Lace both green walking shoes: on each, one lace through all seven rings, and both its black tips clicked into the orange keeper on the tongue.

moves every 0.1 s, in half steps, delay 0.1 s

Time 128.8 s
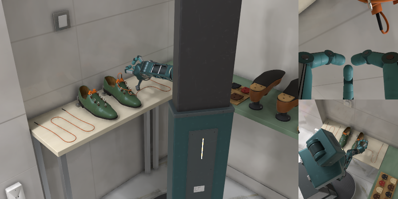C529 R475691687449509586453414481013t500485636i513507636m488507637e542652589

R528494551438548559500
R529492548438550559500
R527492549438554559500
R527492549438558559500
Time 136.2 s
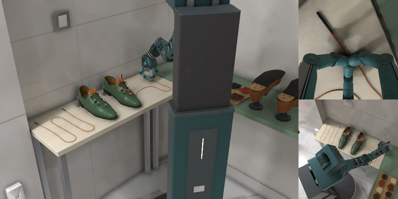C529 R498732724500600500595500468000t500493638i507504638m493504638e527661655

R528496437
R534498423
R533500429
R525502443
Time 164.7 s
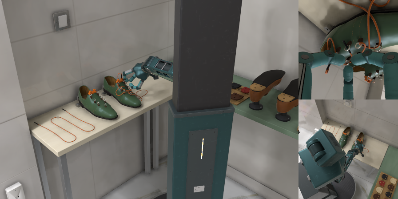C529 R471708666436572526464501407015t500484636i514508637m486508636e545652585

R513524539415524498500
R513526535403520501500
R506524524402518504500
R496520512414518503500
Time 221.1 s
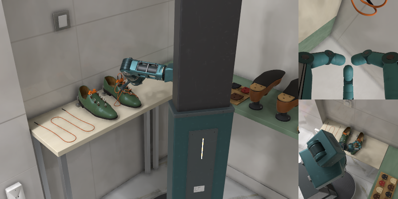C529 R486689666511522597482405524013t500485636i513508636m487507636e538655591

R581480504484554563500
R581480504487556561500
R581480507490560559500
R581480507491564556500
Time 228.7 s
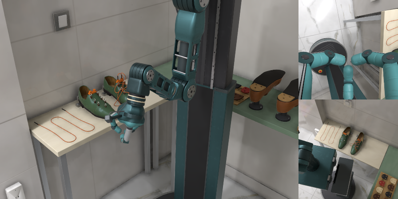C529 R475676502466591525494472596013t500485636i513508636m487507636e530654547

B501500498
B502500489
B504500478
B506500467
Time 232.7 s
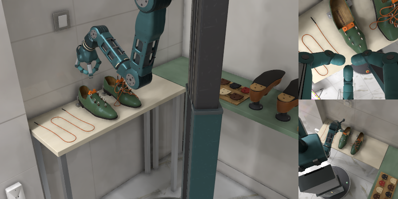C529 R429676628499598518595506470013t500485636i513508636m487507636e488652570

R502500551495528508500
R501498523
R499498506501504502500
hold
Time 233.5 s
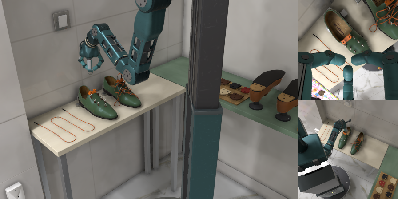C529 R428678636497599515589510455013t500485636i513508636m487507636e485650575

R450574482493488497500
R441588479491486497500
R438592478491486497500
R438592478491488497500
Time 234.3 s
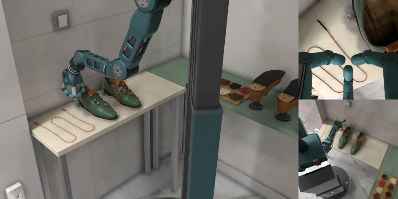C529 R406712628501600502595500469013t500485636i513508636m487507636e474646579

R476542489
R491520497
hold
hold
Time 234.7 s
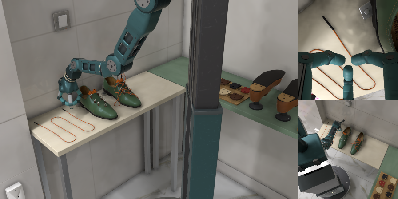C529 R401720626500600500596500473013t500485636i513508636m487507636e468642582

hold
R500502500
R500510500e500510500
R500524500e500526500
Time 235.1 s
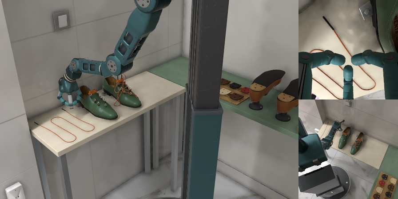C529 R401720626500600500596500473013t500485636i513508636m487507636e468643582

R500538500e500540500
R500538500e500540500
R500526500e500528500
hold
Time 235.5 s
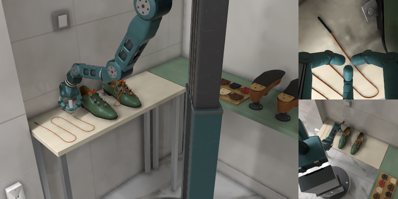C529 R401727626500600500596500473013t500485636i513508636m487507636e468649582

hold
hold
hold
hold
R488506503
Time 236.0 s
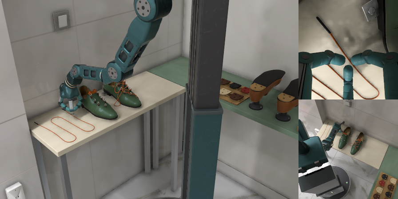C529 R401727626500600500596500473013t500485636i513508636m487507636e468650582

R481514503501498502500
R483520499500500500500
R494526494
R497522495
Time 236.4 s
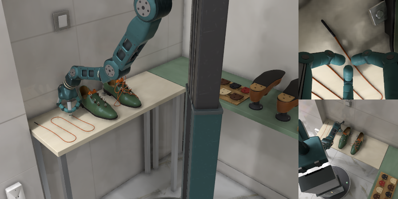C529 R399730626500600500596500473013t500485636i513508636m487507636e465648584

R501518497
hold
hold
hold
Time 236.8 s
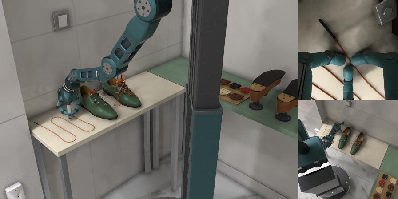C529 R398733626500600500596500473013t500485636i513507636m488507636e463646585

Rt500503501i498499501m502499501
R502504499t500505501i496498501m504498501
hold
Rt500505500i496498500m504498500
Rt500505500i496498500m504498500
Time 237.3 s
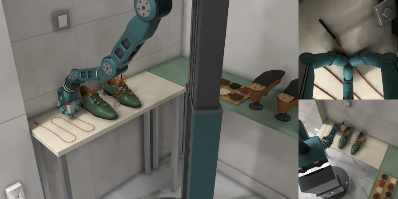C529 R398733626500600500596501472005t500490636i510506636m491505636e463646585

Rt500504500i496498500m504498500
Ri496498500m504498500
Rt500500499i495497499m505497499
R502508499t500503498i496498497m503498497
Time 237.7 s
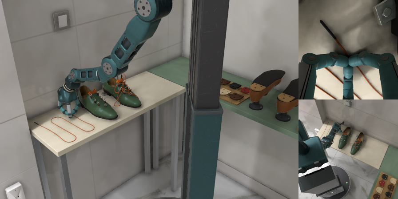C529 R398733626499600500596501472000t500492637i508504637m493504637e463646585

Rt500506496i493496494m507496494
Rt500508494i490494492m510494492
hold
R502504499
R502496499
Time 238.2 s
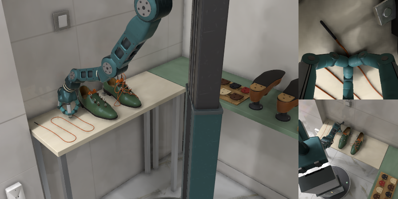C529 R398733626500600500596501472000t500492637i507504637m493504637e463646585

R502488496
R510486482
R523490461t500508494
R535496444
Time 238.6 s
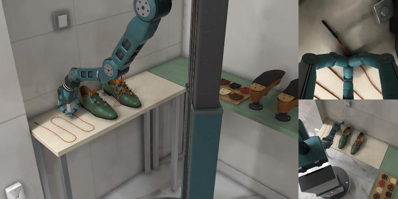C529 R399731624500600500596500473000t500492637i507504637m493504637e465649583

R538498437
R531500444
R521500463
R510502482t500504496i494496494m506496495
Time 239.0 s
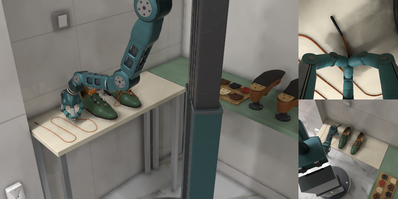C529 R406731613500600500596500472000t500493637i507504637m493504637e476656573

R504502495t500498498i500500497m500500498
Rt500493499i505503499m495503499
R500500500t500493500i505503500m494503500
Ri505503501
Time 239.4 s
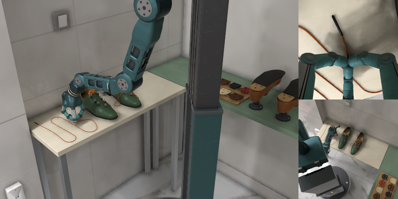C529 R407731611500600500596500473003t500490636i509505636m492505636e478657571

hold
Ri501500500
hold
hold
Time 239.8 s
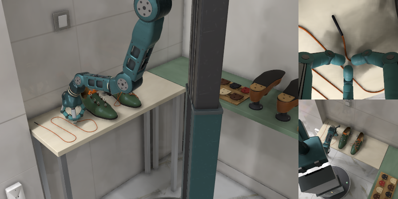C529 R407731610500600500596500473014t500485636i513508637m487507637e478657571

R499482503500494500500
R495468510497486499500
R486476530496464498500
R477494548498446497500
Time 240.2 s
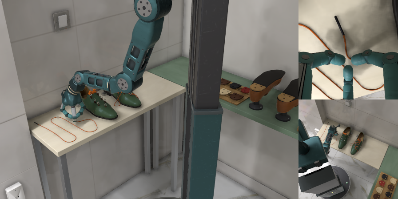C529 R407728611500600500597500477014t500485636i513508637m487508637e478657572

R475504550500446500500
R479506537502460503500
R490504521502478503500
hold
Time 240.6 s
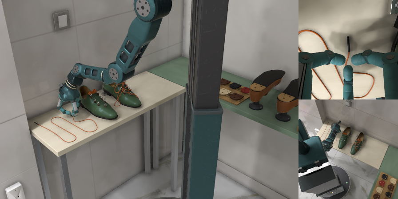C529 R402727620501600499599499510014t500485636i513508637m487508637e469651583

hold
hold
hold
R501510502
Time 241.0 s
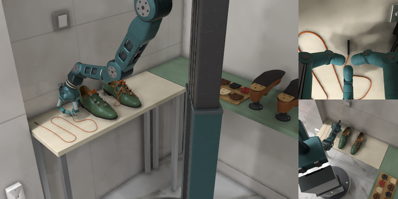C529 R402727621500600500599500514014t500485636i513508637m487508637e468650584

R504520500499500498500
R503524498
R501522497
R499518498501500502500
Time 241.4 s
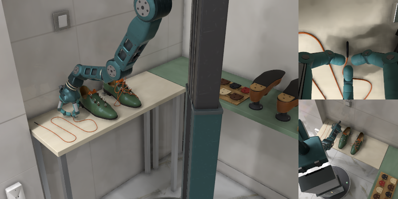C529 R402731621501600499599499514014t500485636i513508637m487508637e467649585

R500516500
hold
R502506499
hold
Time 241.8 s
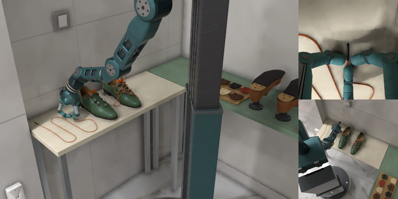C529 R402733621500600500599500514013t500485636i513507636m488507635e466648585

Rt500503500i498499500m501500502
Rt500505500i496498500m503498502
Ri496498500
Rt500504500i496498500m503498501
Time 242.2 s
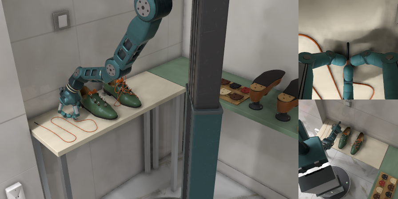C529 R402733621500600500599500514009t500488636i511507636m489506635e466648585

Rt500504500i496498500m503498501
Rt500504501i496498501
Rt500504501i496498501m503499502
Rt500501500i495497500m499501502
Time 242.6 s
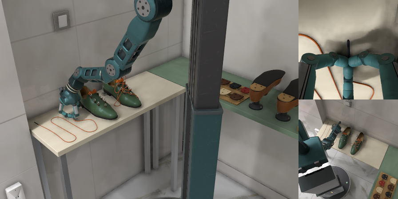C529 R402733621500600500599500514000t500492637i508504637m493504635e466648585

Rt500504497i496497496m503499498
Rt500507495i492495493m506496495
R502508499t500509494i489494492m509495494
R502496499i489494492
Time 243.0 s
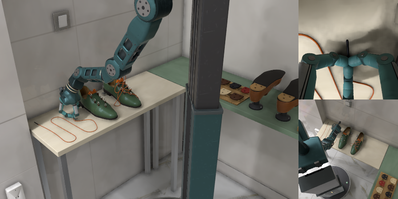C529 R402733621500600500599500514000t500492637i507504637m493504636e466648585

R502484499
R500472500
R500468500m508495493
R502476499
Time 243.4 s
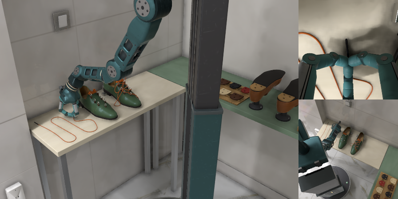C529 R402730621500600500599500514000t500493638i507504638m494504636e468650584

hold
hold
hold
hold
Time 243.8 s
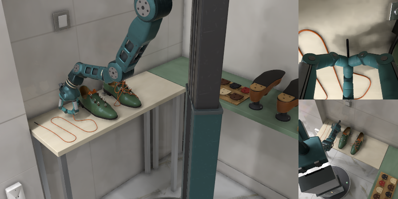C529 R403727620500600500599500514000t500493638i507504638m494504636e469650583

hold
hold
R500498500
R498486501e500488500
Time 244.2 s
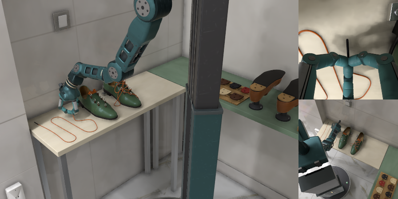C529 R403727621500600500599500514000t500493638i507504638m494504636e469650583

R498470501e500470500
R500458500e500458500
R502458499e500454500
R502466499e500462500
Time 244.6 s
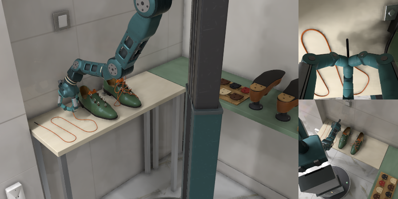C529 R402722621500600500599500514000t500493638i507504638m494504636e469646583

Re500478500
R500496500
hold
hold
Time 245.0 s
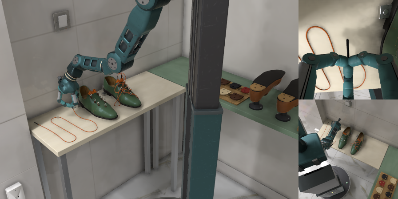C529 R403717621500600500599500514000t500493638i507504638m494504636e469640583

hold
R502498499502498499500
R503492498503484498500
R508488497506462494500
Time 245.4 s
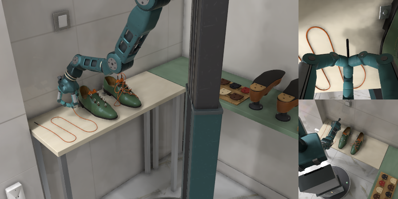C529 R403717621500600500599500514000t500493638i507504638m494504636e469641583

R515490497510432489500
R521496496512408485500
R523500495512396482500
R523502495510394482500
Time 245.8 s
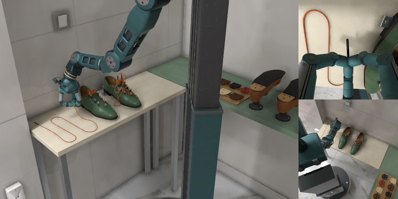C529 R406716620505600508584491554000t500493638i507504638m494504636e467639585

R524502496509392480500
R524502496509392480500
R526502495509394477500
R524504494508394476500
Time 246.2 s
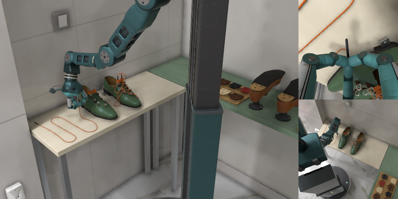C529 R411716620507598521522478595000t500493638i507504638m494504636e460634587

R523502495509394473500
R523500495508394471500
R524502494509394470500
R526502495511396469500
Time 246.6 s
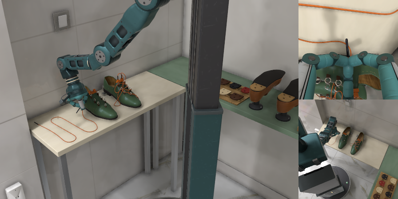C529 R416716619505595532448475582000t500493638i507504638m494504636e456633584

R527500494512396466500
R526500495512396466500
R526500495513396465500
R526500495516398466500
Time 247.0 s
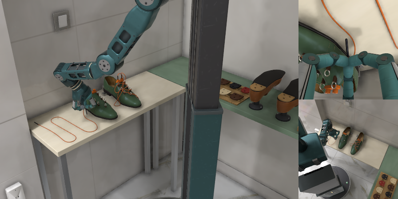C529 R421717619499592540403489522000t500493638i507504638m494504636e461639574

R527500494519398464500
R527500494521398463500
R527500494523398461500
R528500496524400463500
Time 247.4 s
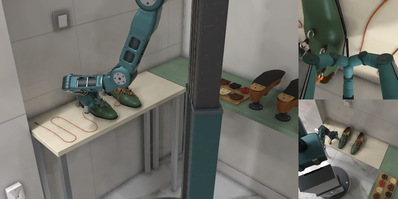C529 R426717618490588547414515452000t500493638i507504638m494504636e476648564

R529502498525402462500
R529504498527406464500
R523506499523424473500
R517510504515448483500
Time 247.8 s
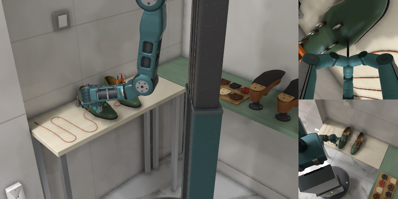C529 R431717617479584550471544415000t500493638i507504638m494504636e498652557

R508508505509474492500
hold
hold
hold
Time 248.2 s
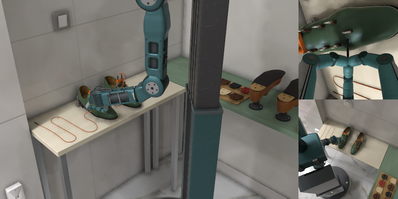C529 R433718618473582551496552414000t500493638i507504638m494504636e505653555

hold
hold
hold
hold
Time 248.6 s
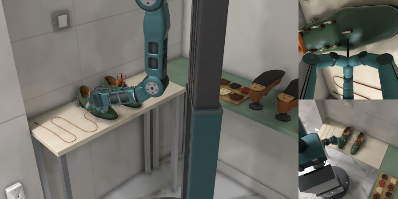C529 R433718618473582551495552414000t500493638i507504638m494504636e505653555

hold
R502502503507502488500
R505502504515506479500
R506502506516506480500
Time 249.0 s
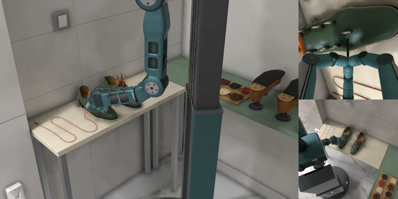C529 R433718618476582552496553415000t500493638i507504638m494504636e504653555

R510502508511504488500
R515502512
R521500515
R523500516
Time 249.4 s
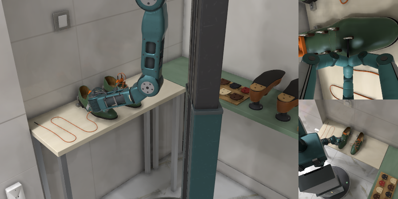C529 R435718620485579560499560420000t500493638i507504638m494504636e500653556

R520500516
hold
R505502504
hold
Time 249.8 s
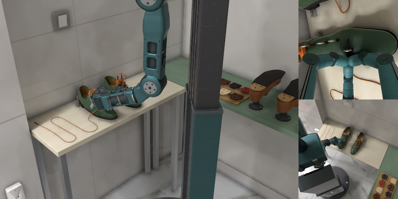C529 R439719623485579559499560420000t500493638i507504638m494504636e503653555

R500500500
hold
hold
Rt500507494i491495492m507496494
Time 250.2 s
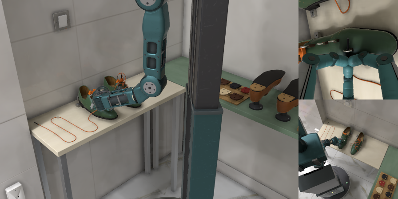C529 R439719623485579559499560420000t500493638i507504638m494504636e503653555

R497500499t500501497i497499496m501499497
Rt500495498i504502498m495503499
Rt500493499i506503499m494504500
R501494494t500494500
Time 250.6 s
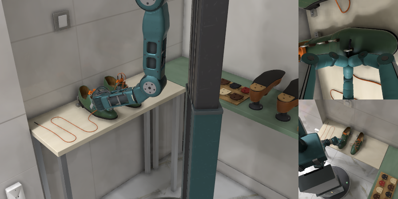C529 R439719623485579559499560420001t500491636i508504636m493504635e503653556

R503484486
R504476481m499501501
R503474479
R502482484
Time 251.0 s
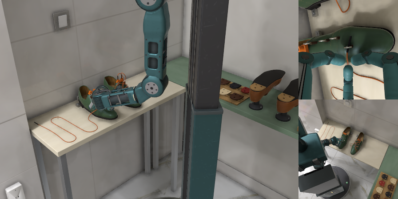C529 R439716621485579559499560420013t500485636i513507636m488507636e505653555

R500492493
hold
hold
R505496504493508507500t500499500i501501500m499501500
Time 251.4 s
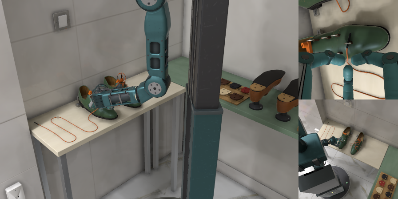C529 R440714618485579559499560420013t500485636i513507636m487507637e507652554

R510494508482518516500
R518498517466532532500
R525502527453546542500
R530504531446554549500
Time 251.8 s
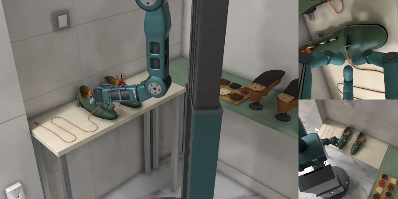C529 R442713620482584551483548414015t500484636i514508636m486508637e508652554

R530504531446558549500
R530510528444558546500
R527514528444554543500
R517522522453544535500
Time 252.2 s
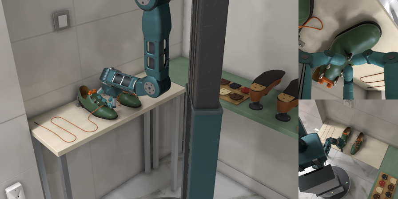C529 R447715625467591527440502420016t500484636i514508636m486508637e505653554

R503528515466532524500
R492524505482518512500
R486516500493506504500
hold
